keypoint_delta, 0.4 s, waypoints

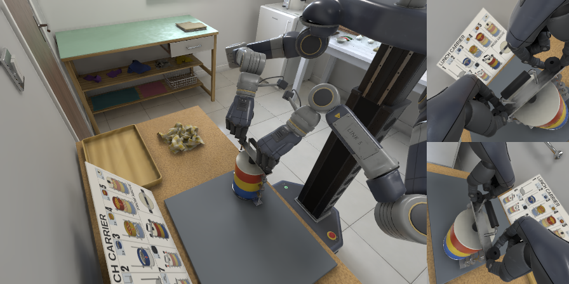R 105 498 546, 0 100 1, -30 1 -96, 11, tips 16 26 124, 16 60 125, 6 44 67, -10 42 59, -22 41 54. L 164 498 431, 1 100 -5, 95 0 30, 0, tips 18 -35 123, 18 -52 126, 6 -45 70, -10 -41 63, -22 -41 56. Base. Camera 707, 1 69 72, 100 -2 0

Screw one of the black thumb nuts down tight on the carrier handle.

R499500500496500490503499511t498506499i501493498m500500500r500500500l500500500 L501500500500500499500500499t496489497i501514494m500500500r500500500l500500499 B500500500
